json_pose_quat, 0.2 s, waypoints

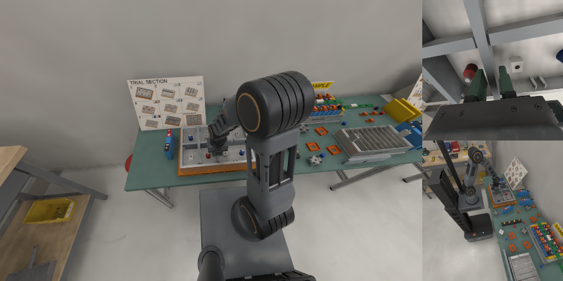R 369 99 79, 2 0 -100, 1 -100 0, 26. Base. Head -5 56. Camera 11 160 718, 56 -5 -83, -9 -100 0
{"arm": {"position": [0.369, 0.099, 0.079], "rotation": [0.000, -1.000, -0.006, -0.008], "gripper": 0.026}, "base": [0.000, 0.000, 0.000], "head": [-0.088, 0.972]}

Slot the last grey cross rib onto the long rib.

{"arm": {"position": [0.369, 0.099, 0.094], "rotation": [0.000, -1.000, -0.007, -0.011]}, "head": [-0.089, 0.970]}
